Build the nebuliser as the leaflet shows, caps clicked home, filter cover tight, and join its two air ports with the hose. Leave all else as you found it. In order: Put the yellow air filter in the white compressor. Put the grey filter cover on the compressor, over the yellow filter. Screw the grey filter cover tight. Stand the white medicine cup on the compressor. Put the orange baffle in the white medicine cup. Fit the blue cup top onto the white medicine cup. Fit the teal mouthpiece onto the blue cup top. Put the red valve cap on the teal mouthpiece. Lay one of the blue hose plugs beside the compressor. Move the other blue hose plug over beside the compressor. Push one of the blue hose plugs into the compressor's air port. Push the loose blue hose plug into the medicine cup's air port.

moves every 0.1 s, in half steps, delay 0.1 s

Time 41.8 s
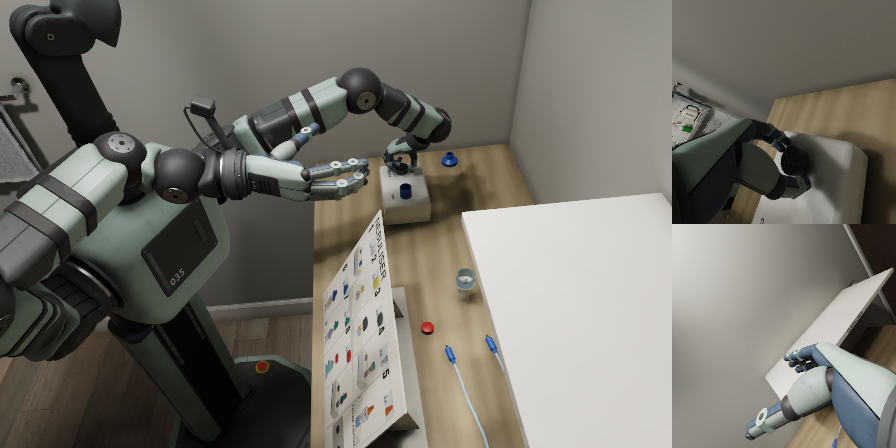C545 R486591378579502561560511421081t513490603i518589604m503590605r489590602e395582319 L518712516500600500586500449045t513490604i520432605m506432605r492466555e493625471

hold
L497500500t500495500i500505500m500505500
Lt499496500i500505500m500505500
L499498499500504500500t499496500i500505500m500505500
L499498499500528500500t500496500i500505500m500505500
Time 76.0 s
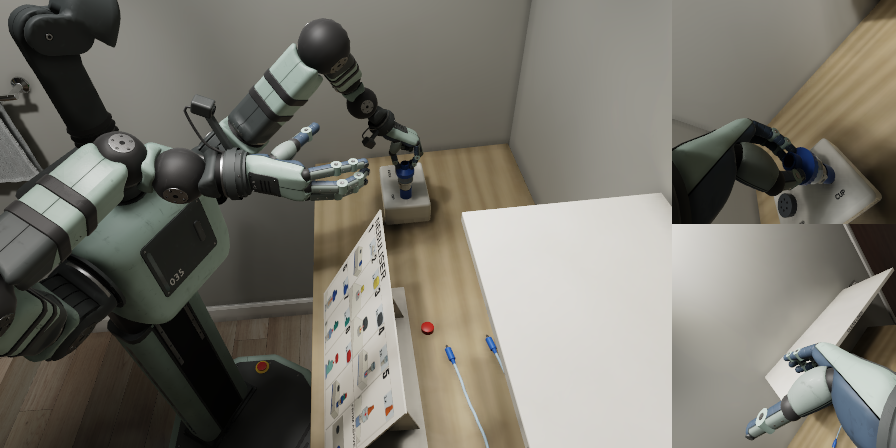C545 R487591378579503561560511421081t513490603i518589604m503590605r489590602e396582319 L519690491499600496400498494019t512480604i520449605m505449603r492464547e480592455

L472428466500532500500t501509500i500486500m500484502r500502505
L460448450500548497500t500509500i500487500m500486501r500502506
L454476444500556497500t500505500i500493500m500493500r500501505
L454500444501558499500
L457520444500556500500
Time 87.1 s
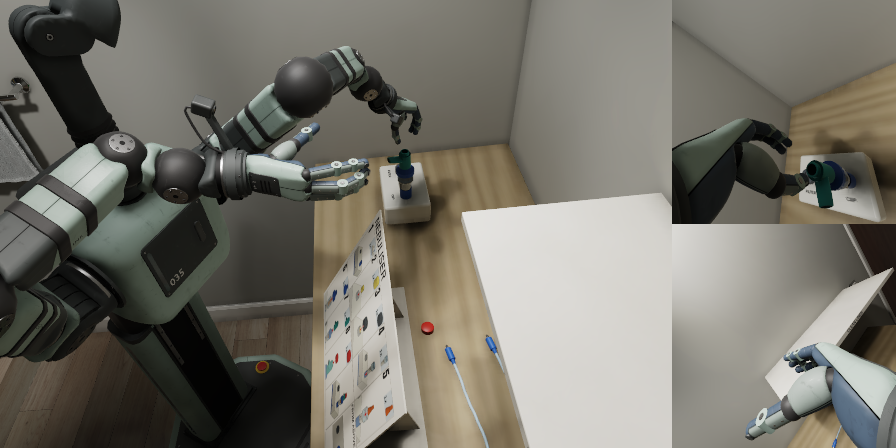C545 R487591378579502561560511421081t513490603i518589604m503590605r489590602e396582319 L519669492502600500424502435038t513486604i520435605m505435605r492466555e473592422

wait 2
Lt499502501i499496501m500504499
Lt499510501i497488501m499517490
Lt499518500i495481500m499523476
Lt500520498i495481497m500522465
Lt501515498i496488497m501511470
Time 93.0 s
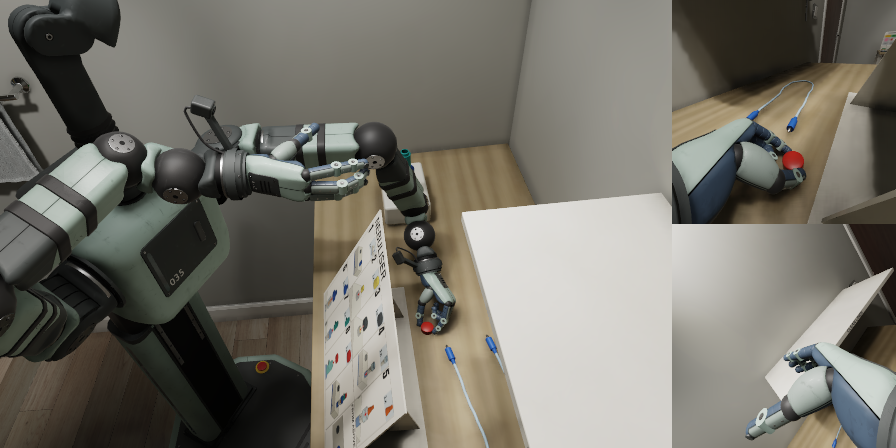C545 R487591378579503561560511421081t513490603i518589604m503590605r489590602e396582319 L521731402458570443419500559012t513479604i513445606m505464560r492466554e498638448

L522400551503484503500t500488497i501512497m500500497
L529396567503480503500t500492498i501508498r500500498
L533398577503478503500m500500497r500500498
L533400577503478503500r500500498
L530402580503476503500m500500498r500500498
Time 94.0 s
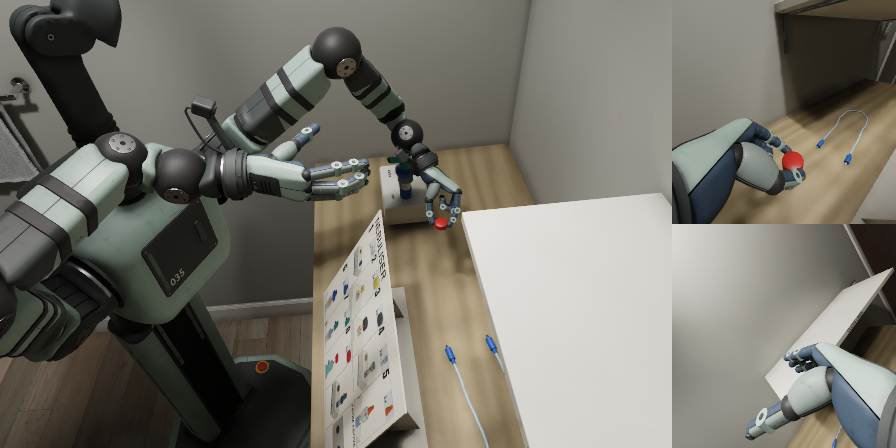C545 R487591378579503561560511421081t513490603i518589604m503590605r489590602e396582319 L531683442485571431402497518013t512480604i513444606m505463554r492466549e480596467

L465444614496460496500t502485497i502514496m500499499r500499499e450460540
L461452615496460496500t502484496i503516495
L460464620497458497500t502482495i503517494m500500499r500499499
L463480620501460499500
L467496615503462500500
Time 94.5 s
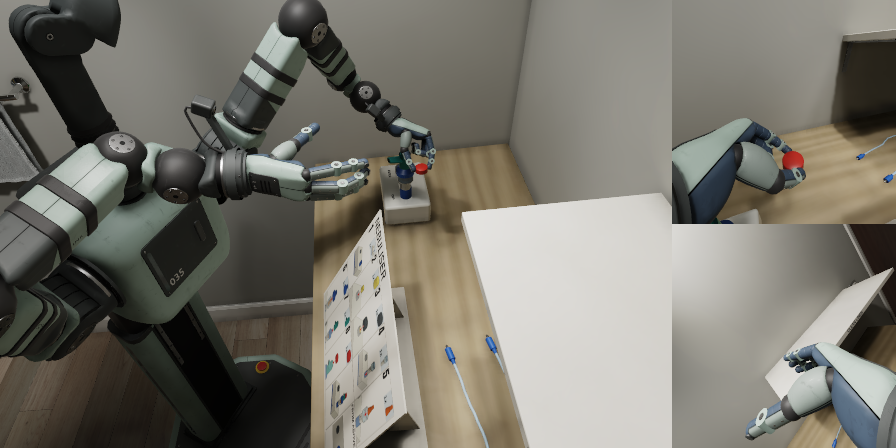C545 R487591378579503561560511421081t513490603i518589604m503590605r489590602e396582319 L524671469511569428401500485013t513479604i514445606m505462553r492465548e470588476

L470508601504468501500i501516495
L477518575504476501500t501488497i500511497
L486520546503484500500t501492498i500508498
L493512521
hold
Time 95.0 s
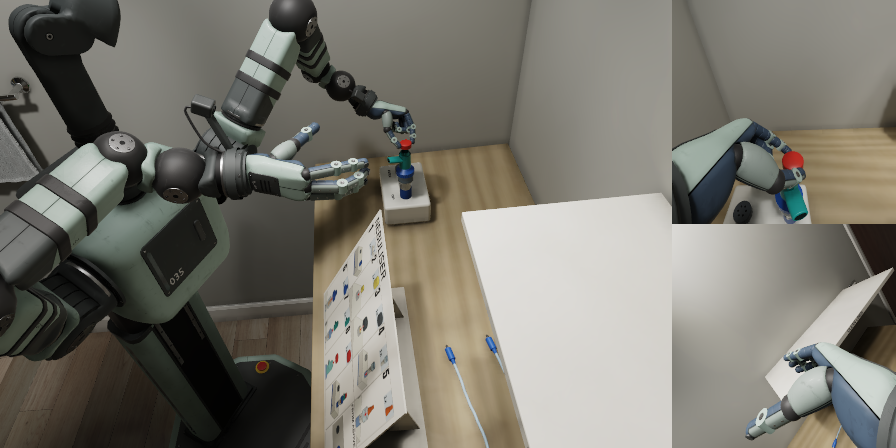C545 R487591378579503561560511421081t513490603i518589604m503590605r489590602e396582319 L518674492528571435408500460013t513479604i513444606m505462553r492464547e466590484

hold
L497498497
hold
hold
L499498499
hold
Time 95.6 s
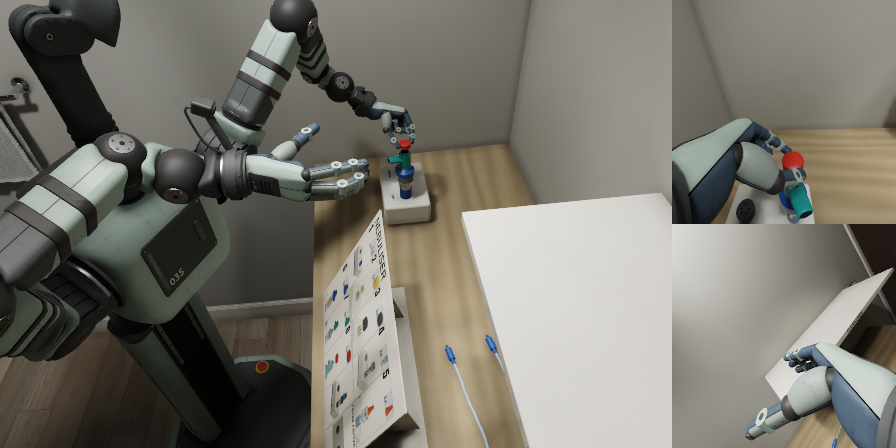C545 R487591378579503561560511421081t513490603i518589604m503590605r489590602e396582319 L518674493529571436409500459014t513480604i513444606m505462553r492464547e466590485

hold
L494504500
L493512501
L496516501
L497516500
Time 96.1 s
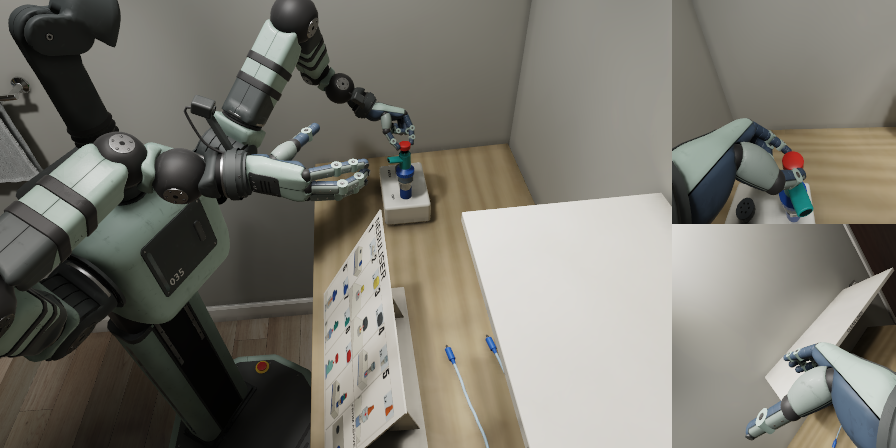C545 R487591378579503561560511421081t513490603i518589604m503590605r489590602e396582319 L518676493529571435409500459014t513480604i513444606m505462553r492464547e466592486

L497512500
L496508499
L496504499
hold
hold
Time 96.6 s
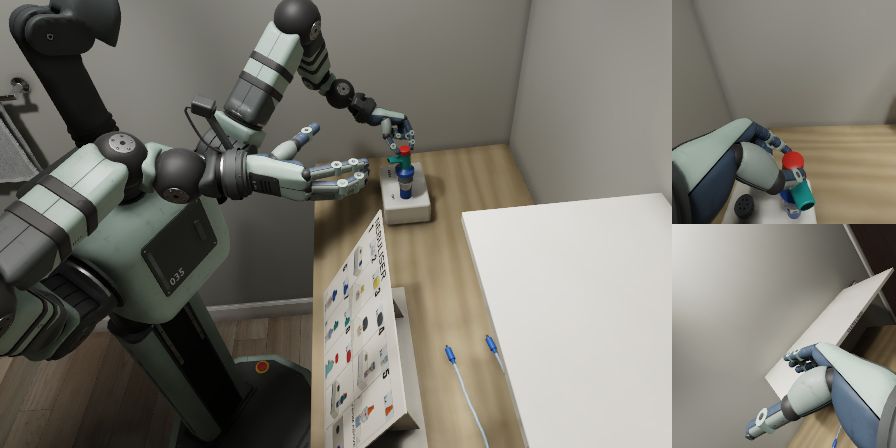C545 R487591378579503561560511421081t513490603i518589604m503590605r489590602e396582319 L518679493529571435409500459014t513480604i513444606m505462553r492464547e467593488

hold
Lt500495499i500504499
Lt499500500i500501500
Lt500501500i500499500
hold
Lt500501500i500499500
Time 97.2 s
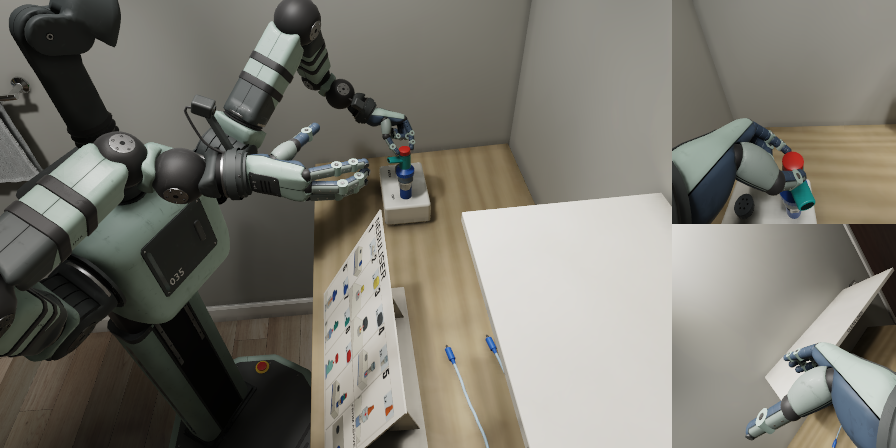C545 R487591378579503561560511421081t513490603i518589604m503590605r489590602e396582319 L518679493529571435409500459016t513481604i512443606m505462553r492464547e467593488

Lt500501500i500499500
Lt500505500i500495500
Lt500508500i500491500m500501504r500501504
Li500491500m500502506r500502505
Lt500503500m500501506r500502506
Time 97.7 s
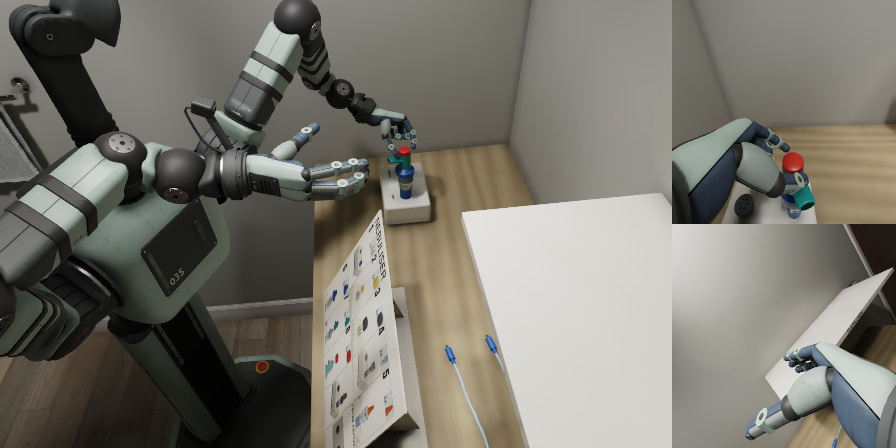C545 R487591378579503561560511421081t513490603i518589604m503590605r489590602e396582319 L518679493529571435409500459026t513488605i512435606m505464556r492465550e467593488

Li500498500m500500505r500501504
Lm500499504r500500503
Lr500500502
hold
hold
hold
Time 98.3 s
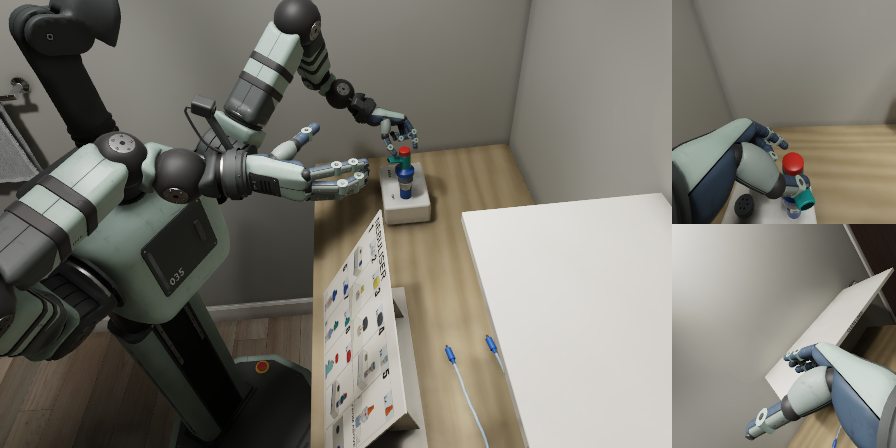C545 R487591378579503561560511421081t513490603i518589604m503590605r489590602e396582319 L518679493529571435409500459028t513489605i512433606m505463562r492466555e467593488

L504484501497504500500
L514458509490514498500
L537458498482526495500
L565486476475540494500
L587510455470548492500
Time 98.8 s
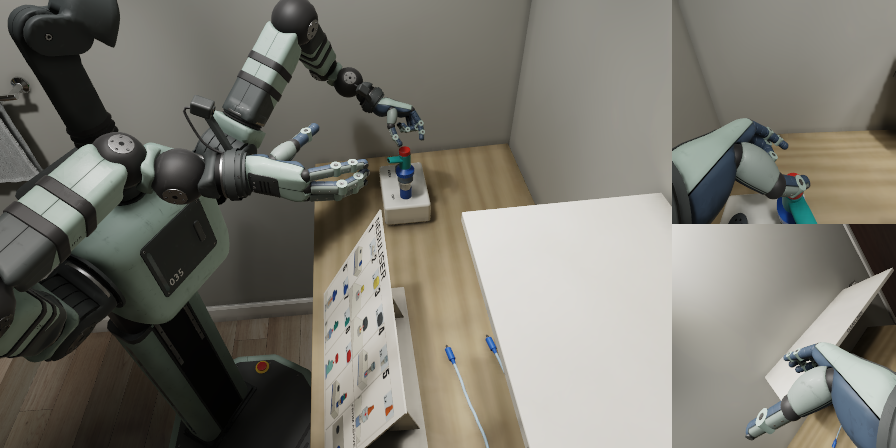C545 R486591378579502561560511421081t513490603i518589604m503590605r489590602e396582319 L523673492521564426404499472028t513489605i512433606m505463562r492466555e465594490

L593518449468548492500
L580516453473540492500
L557510461483528494500
L539506465490520496500
L532506467494518497500e497572520
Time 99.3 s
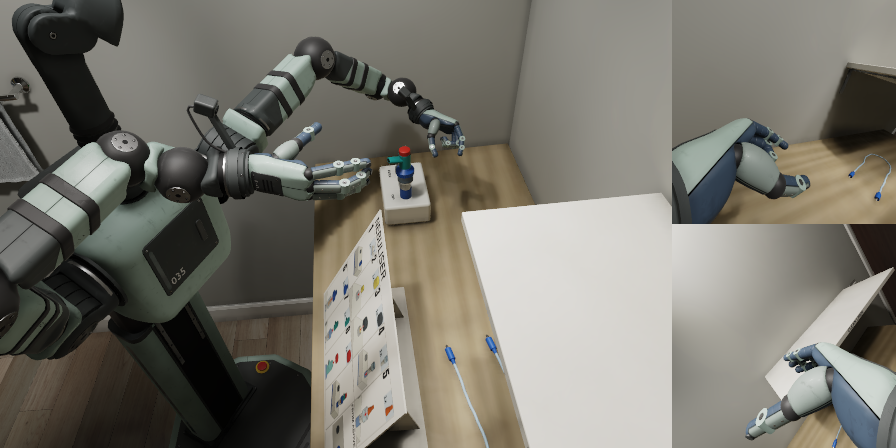C545 R487591378579503561560511421081t513490603i518589604m503590605r489590602e395582318 L543677480492545411400501510028t513488605i512433606m505463562r492466555e470625506

L533510468496516499500e491570520
L535510458500514500500
L534518426517512503500
L532526392538508508500
L522528376552502511500
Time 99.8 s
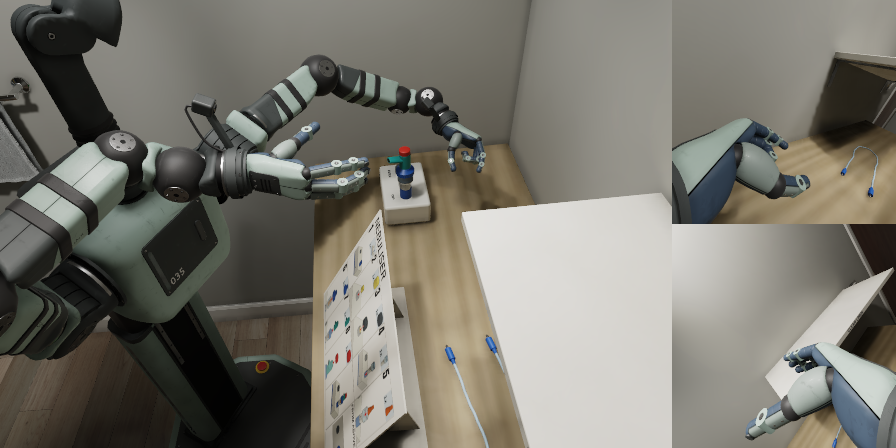C545 R487591379579503561560511421081t513490603i518589604m503590605r489590602e396582319 L553682464480553418402497521028t513488605i512433606m505463562r492466555e474628503

L508528387556496512500e547386399
L489536408555498508500e536406399
L469554433547506499500
L450578462533520488500
L442586486516530482500
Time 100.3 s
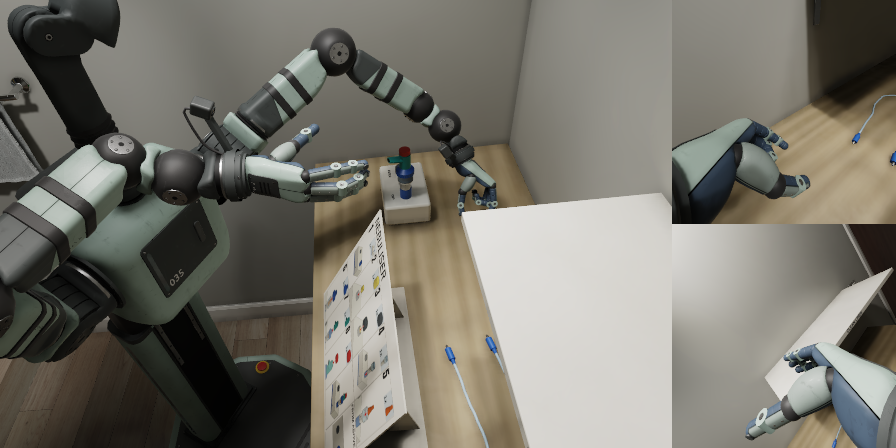C545 R486591377579502561560511421081t513490603i518589604m503590605r489590602e396582319 L549696443476582448403486522028t513488605i512433606m505463562r492466555e483608481

L449570496506528483500
L462548498503520486500
L480522497
L492506497500504497500
hold
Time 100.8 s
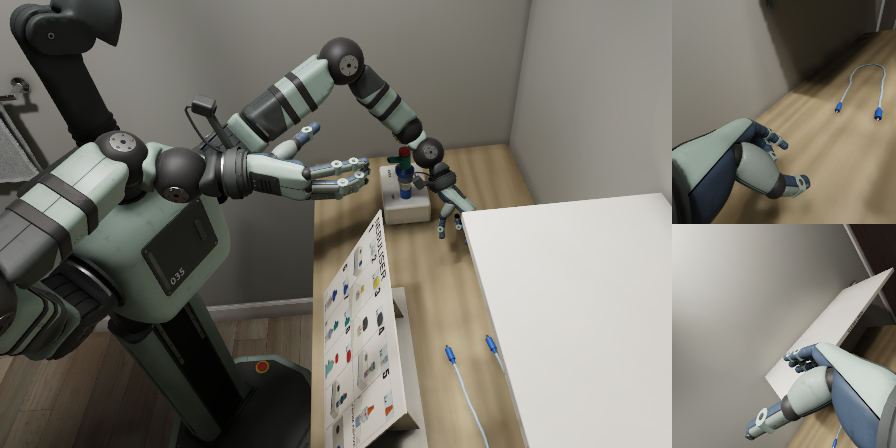C545 R487591378579503561560511421081t513490603i518589604m503590605r489590602e396582319 L541708443477586455407494536028t513488605i512433606m505463562r492466555e485613481

hold
hold
hold
L497496500
L497496500
hold
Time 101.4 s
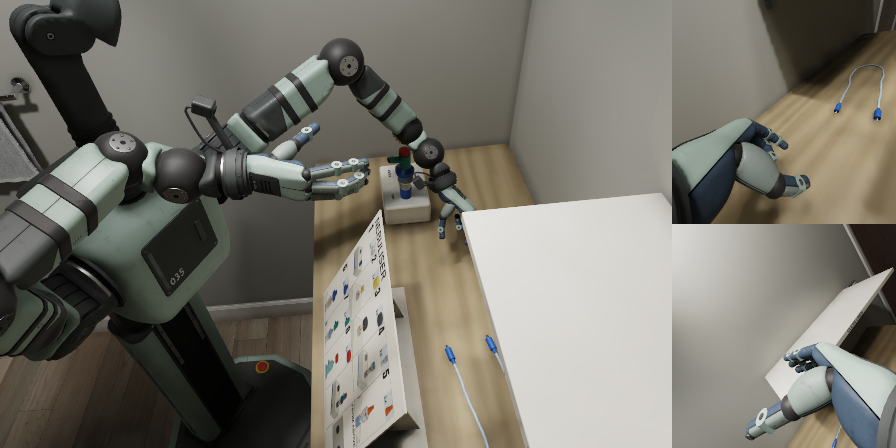C545 R487591378579503561560511421081t513490603i518589604m503590605r489590602e396582319 L541708443477586455407494536028t513488605i512433606m505463562r492466555e486613481

hold
hold
B499501496
B497503485
B493506471
B490510458
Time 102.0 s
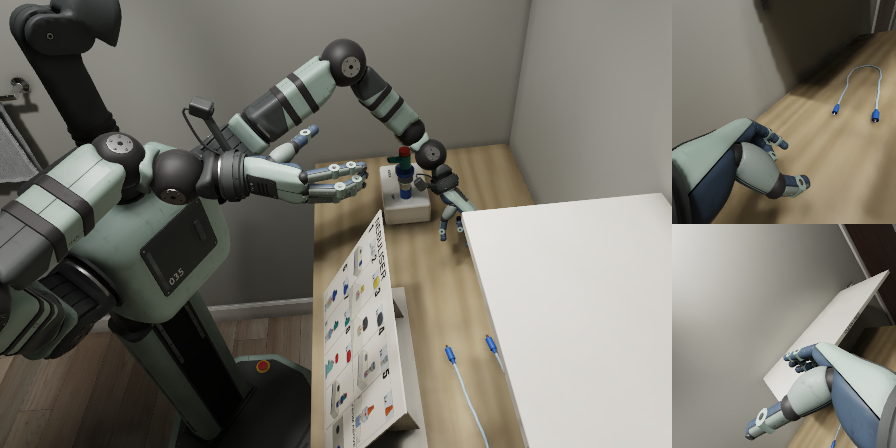C545 R486591376581503559558511419081t513490603i518589604m503590605r489590602e394582319 L542708440476586455408494539028t513488605i512433606m505463562r492466555e486613480

B487513446
B486515436
B484516429
L498498499 B483517425
B483518422
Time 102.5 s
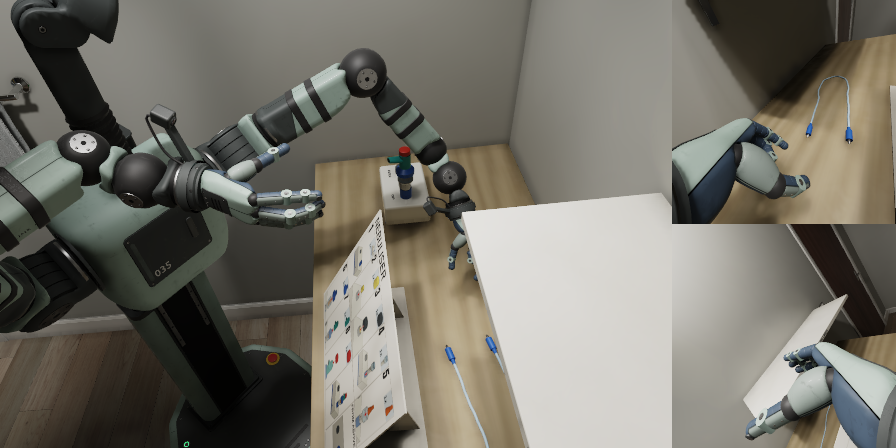C545 R473591365592503540539511409081t513490603i518589604m503590605r489590602e373582328 L542708415467586461419494558028t513488605i512433606m505463562r492466555e496613467

B484518423
B484517426
B484515431
B486513440
B489511451
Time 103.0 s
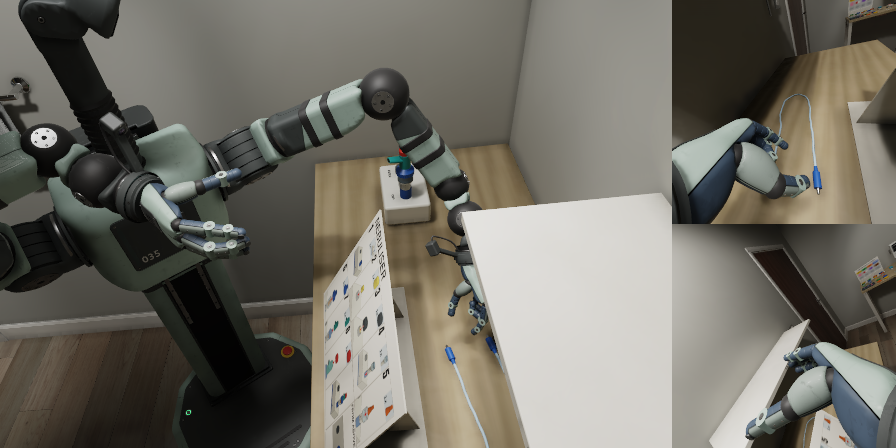C545 R454591354599503512512511401081t513490603i518589604m503590605r489590602e345582349 L534708383457586473438494579028t513488605i512433606m505463562r492466555e505613443

B492509463
B495505476
hold
hold
hold
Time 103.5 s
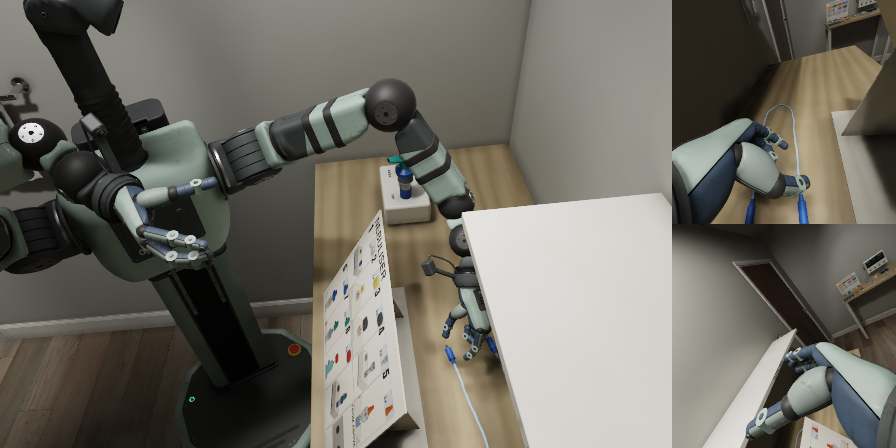C545 R448591352600503504504511401081t513490603i518589604m503590605r489590602e339582355 L530708374455586476445494583028t513488605i512433606m505463562r492466555e506613437

hold
hold
hold
hold
hold
